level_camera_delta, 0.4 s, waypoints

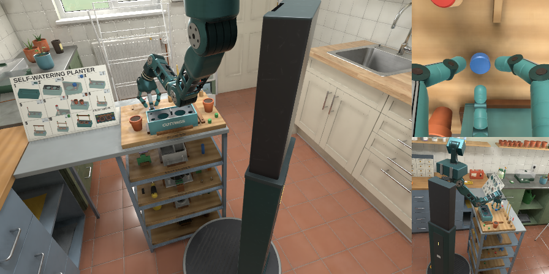R -309 596 1067, 0 100 0, 97 0 -23, 44, tips 0 -30 152, 26 15 152, -26 15 152. Base. Camera 661, -3 61 79, 100 4 0

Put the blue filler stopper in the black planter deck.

R498515504500500500499t500500500i500499500m500500500 B500500500
